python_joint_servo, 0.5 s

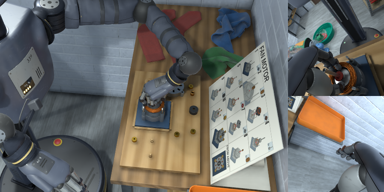R joints 98 76 -64 136 -96 93 -121, 404 -271 277, 0 0 -100, 100 0 0, 96, tips 15 -12 123, 21 106 124, 4 106 125, -13 107 122, -28 104 102. L joints 79 40 -80 85 118 -102 -101, 468 183 99, -1 1 -100, 87 50 0, 25, tips 15 -28 124, 24 -68 125, 6 -67 125, -10 -40 61, -21 -39 57. Torso joints 630. Camera 721 -523 1049, -24 58 -78, 92 38 0
right.servo_j([1.715, 1.320, -1.125, 2.376, -1.684, 1.628, -2.116])
right.gripper.move(0.096)
right.move_thumb(0.015, -0.012, 0.123)
right.move_index(0.021, 0.106, 0.124)
right.move_middle(0.004, 0.106, 0.125)
right.move_ring(-0.013, 0.107, 0.122)
right.move_little(-0.028, 0.104, 0.102)
left.servo_j([1.385, 0.700, -1.401, 1.482, 2.058, -1.775, -1.770])
left.gripper.move(0.025)
left.move_thumb(0.015, -0.028, 0.124)
left.move_index(0.024, -0.068, 0.125)
left.move_middle(0.006, -0.067, 0.125)
left.move_ring(-0.010, -0.040, 0.061)
left.move_little(-0.021, -0.039, 0.057)
torso.move(0.630)

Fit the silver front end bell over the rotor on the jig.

left.servo_j([1.463, 0.698, -1.343, 1.486, 2.125, -1.865, -1.696])
left.gripper.move(0.038)
left.move_thumb(0.015, -0.016, 0.125)
left.move_index(0.023, -0.076, 0.126)
left.move_middle(0.007, -0.077, 0.126)
left.move_ring(-0.010, -0.041, 0.065)
left.move_little(-0.021, -0.039, 0.059)
